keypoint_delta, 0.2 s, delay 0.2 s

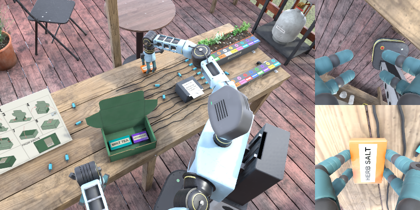R 19 1116 1048, -1 100 0, 38 1 -92, 50, tips 19 -32 131, 19 34 131, -19 34 131, -19 -32 131. L -175 1021 268, 0 100 -1, 36 1 93, 39, tips 18 27 112, 19 -28 112, -19 -28 112, -19 27 112. Base. Camera 1171, 6 82 57, 100 -7 0

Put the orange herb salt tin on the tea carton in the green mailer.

R478461425500500481504499517t500509498i500486498m500486497r500514497 L500500500502500504498500495t500500500i500500500m500500500r500500500 B500500500
